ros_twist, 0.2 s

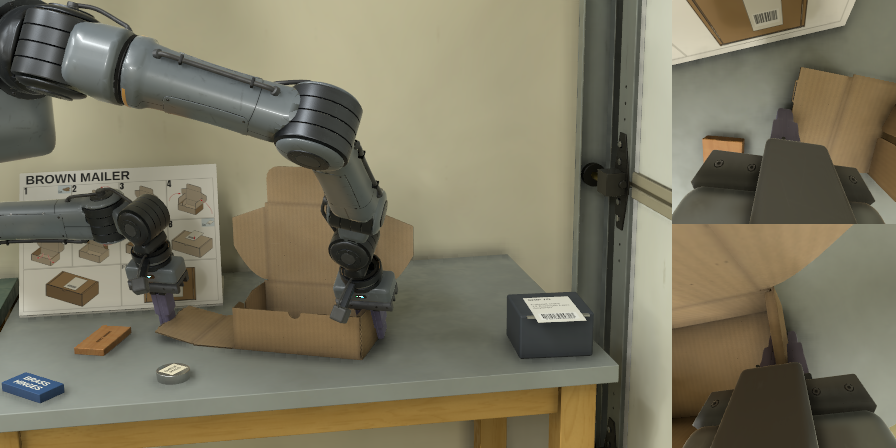R 565 -271 843, 43 24 -87, 49 -87 0, 13. L 360 50 838, 25 15 -96, 50 -87 0, 0. Base. Camera -609 -1456 1471, 66 71 -26, 73 -68 -3

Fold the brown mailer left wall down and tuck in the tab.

right_twist: {linear: {x: 0.000, y: 0.000, z: 0.000}, angular: {x: 0.00, y: 0.00, z: 0.00}}
right_gripper: {position: 0.000}
left_twist: {linear: {x: 0.008, y: -0.017, z: 0.051}, angular: {x: 0.00, y: 0.00, z: 0.00}}
left_gripper: {position: 0.001}
cmd_vel: {linear: {x: 0.000, y: 0.000}, angular: {z: 0.00}}
